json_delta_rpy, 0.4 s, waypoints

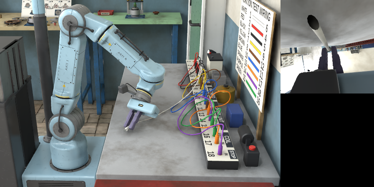R 316 -187 27, -40 -63 -67, 84 -54 0, 10. Base. Camera 412 -1302 597, -5 92 -38, 100 4 -1

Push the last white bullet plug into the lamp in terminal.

{"arm": {"position": {"x": 11.6, "y": 47.0, "z": 62.7}, "rotation": {"roll": 4.7, "pitch": -7.3, "yaw": -4.0}, "grip": 0.00}}
